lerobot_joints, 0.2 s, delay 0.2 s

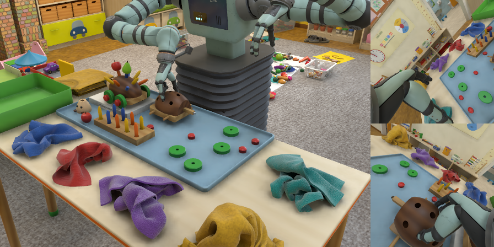R joints 76 24 -71 107 70 -99 131, 434 93 84, -17 27 -95, 99 5 -16, 34, tips 12 6 105, 14 68 105, 5 38 53. L joints -15 86 54 127 117 -99 62, 385 409 306, 0 0 -100, -100 0 0, 81, tips 13 10 103, 18 -89 104, 3 -90 105. Torso joints 192. Base. Camera 1280 909 609, -66 -58 -47, -66 75 -1
{"right_j1.pos": 76.2, "right_j2.pos": 23.6, "right_j3.pos": -71.0, "right_j4.pos": 107.2, "right_j5.pos": 69.6, "right_j6.pos": -99.0, "right_j7.pos": 130.7, "right_grip.pos": 42, "right_thumb_x.pos": 12.0, "right_thumb_y.pos": 6.2, "right_thumb_z.pos": 104.6, "right_index_x.pos": 14.0, "right_index_y.pos": 67.8, "right_index_z.pos": 104.6, "right_middle_x.pos": 5.2, "right_middle_y.pos": 37.7, "right_middle_z.pos": 53.0, "left_j1.pos": -15.5, "left_j2.pos": 86.5, "left_j3.pos": 54.3, "left_j4.pos": 127.1, "left_j5.pos": 117.0, "left_j6.pos": -98.7, "left_j7.pos": 61.6, "left_grip.pos": 100, "left_thumb_x.pos": 12.7, "left_thumb_y.pos": 10.3, "left_thumb_z.pos": 103.3, "left_index_x.pos": 17.8, "left_index_y.pos": -89.0, "left_index_z.pos": 104.3, "left_middle_x.pos": 3.5, "left_middle_y.pos": -89.5, "left_middle_z.pos": 105.3, "t1.pos": 191.6, "forward.pos": 0.0, "left.pos": 0.0, "turn_left.pos": 0.0}

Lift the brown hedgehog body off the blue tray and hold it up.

{"right_j1.pos": 76.1, "right_j2.pos": 29.4, "right_j3.pos": -66.3, "right_j4.pos": 106.9, "right_j5.pos": 75.5, "right_j6.pos": -84.2, "right_j7.pos": 97.1, "right_grip.pos": 24, "right_thumb_x.pos": 15.1, "right_thumb_y.pos": 39.0, "right_thumb_z.pos": 97.5, "right_index_x.pos": 15.8, "right_index_y.pos": 41.7, "right_index_z.pos": 99.5, "right_middle_x.pos": 5.2, "right_middle_y.pos": 37.7, "right_middle_z.pos": 52.9, "left_j1.pos": -15.5, "left_j2.pos": 86.4, "left_j3.pos": 54.2, "left_j4.pos": 127.2, "left_j5.pos": 116.9, "left_j6.pos": -98.7, "left_j7.pos": 61.6, "left_grip.pos": 100, "left_thumb_x.pos": 12.7, "left_thumb_y.pos": 10.3, "left_thumb_z.pos": 103.3, "left_index_x.pos": 17.8, "left_index_y.pos": -89.0, "left_index_z.pos": 104.3, "left_middle_x.pos": 3.5, "left_middle_y.pos": -89.5, "left_middle_z.pos": 105.3, "t1.pos": 191.7, "forward.pos": 0.0, "left.pos": 0.2, "turn_left.pos": 0.0}
